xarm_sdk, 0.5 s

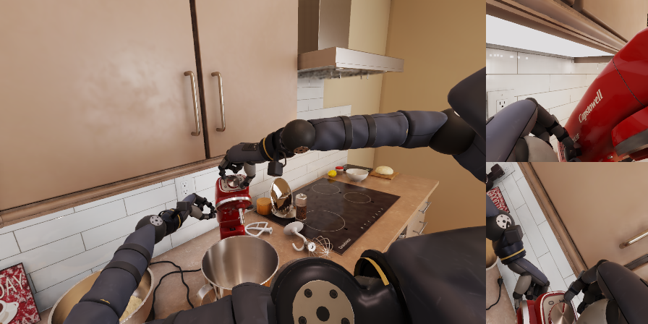R 422 361 434, 42 31 -85, 15 90 41, 25, tips 15 19 124, 15 75 125, 6 43 74, -10 41 66, -22 39 59. L 508 452 294, 52 -63 -58, -84 -22 -50, 6, tips 15 -32 124, 16 -60 125, 6 -45 63, -10 -43 56, -22 -42 51. Camera -154 283 650, 96 8 -28, 7 -100 -5
right.set_servo_cartesian([422.3, 360.9, 433.8, 154.4, 19.4, 161.2])
right.set_gripper_position(224)
right.move_thumb(15.5, 18.9, 124.5)
right.move_index(14.9, 75.1, 125.4)
right.move_middle(6.3, 43.3, 73.9)
right.move_ring(-9.8, 40.6, 65.9)
right.move_little(-21.7, 39.4, 59.2)
left.set_servo_cartesian([508.3, 452.3, 294.1, -139.1, -40.0, -104.1])
left.set_gripper_position(55)
left.move_thumb(15.4, -31.7, 124.1)
left.move_index(15.5, -60.3, 125.4)
left.move_middle(6.4, -45.4, 63.1)
left.move_ring(-10.0, -43.1, 55.7)
left.move_little(-21.8, -41.5, 51.2)

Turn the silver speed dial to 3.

right.set_servo_cartesian([421.9, 360.4, 433.7, 158.4, 23.1, 166.6])
right.set_gripper_position(214)
right.move_thumb(14.5, 19.8, 124.5)
right.move_index(14.9, 75.0, 125.4)
right.move_middle(6.3, 43.4, 74.1)
right.move_ring(-9.8, 40.6, 66.0)
right.move_little(-21.7, 39.8, 59.0)
left.set_servo_cartesian([508.4, 452.1, 294.2, -139.1, -40.0, -104.1])
left.set_gripper_position(0)
left.move_thumb(16.1, -44.1, 120.5)
left.move_index(17.4, -48.1, 121.4)
left.move_middle(6.3, -45.4, 63.0)
left.move_ring(-10.1, -43.4, 55.5)
left.move_little(-21.1, -40.8, 51.4)
